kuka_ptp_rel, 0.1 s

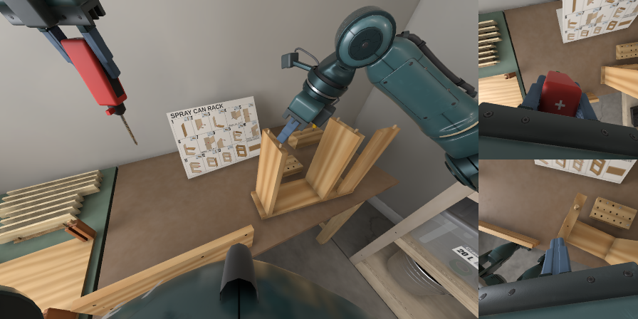R joints 84 39 -55 113 90 -99 18, 435 -107 351, 22 30 -93, 81 -59 0, 0. L joints 140 49 -105 94 -67 101 -136, 447 263 492, 26 0 -97, 1 -100 0, 42. Torso joints 413. Base. Head 0 42. Camera 113 0 567, 74 0 -67, 0 -100 0

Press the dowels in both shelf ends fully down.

R: PTP_REL {A1 -0.83, A2 0.21, A3 -0.34, A4 0.44, A5 -0.70, A6 0.61, A7 -0.07}
R: GRIP(0.2)
L: PTP_REL {A1 -0.09, A2 -0.05, A3 -0.04, A4 -0.14, A5 -0.03, A6 -0.04, A7 -0.10}
L: GRIP(31.9)
